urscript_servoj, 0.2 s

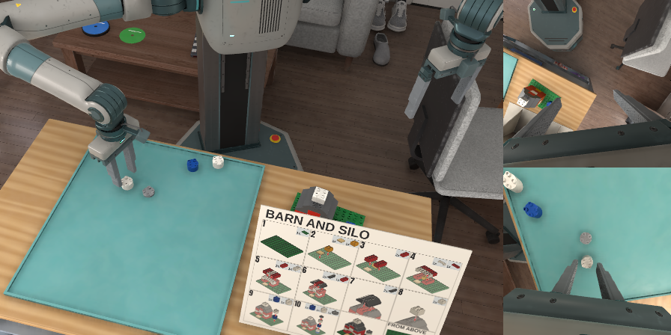R joints 103 80 -113 130 -95 81 7, 418 -421 55, 0 0 -100, 69 -72 0, 45. L joints 114 55 -93 106 108 -102 61, 549 329 288, 0 0 -100, -15 99 0, 128. Torso joints 615. Base. Camera 1213 -349 1064, -58 20 -79, 26 96 6
servoj([1.7945, 1.3879, -1.9663, 2.2643, -1.6532, 1.4084, 0.1142]) # right
rq_move(164) # right
servoj([1.9905, 0.9543, -1.6294, 1.8481, 1.8804, -1.7761, 1.0696]) # left
rq_move(0) # left
set_torso([0.615])
set_base([0.000, 0.000, 0.0000])

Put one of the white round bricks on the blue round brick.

servoj([1.7838, 1.3801, -1.9981, 2.2585, -1.6801, 1.3753, 0.1195]) # right
set_base([0.000, 0.000, -0.0001])
